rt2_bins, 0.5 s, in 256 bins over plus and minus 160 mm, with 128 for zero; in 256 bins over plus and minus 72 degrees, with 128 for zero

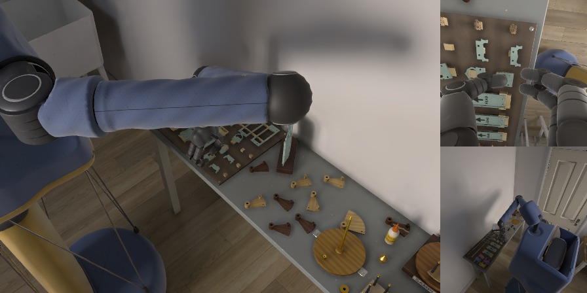R 532 -189 850, 1 0 -100, -99 -15 0, 21, tips 0 -23 159, 15 21 160, -15 21 160. Base. Camera 57 -1063 2033, 34 56 -75, 82 -57 -5

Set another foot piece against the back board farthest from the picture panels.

0 129 104 116 128 128 128 220 128 128 128 128 128 128 128 128 128 128 128 128
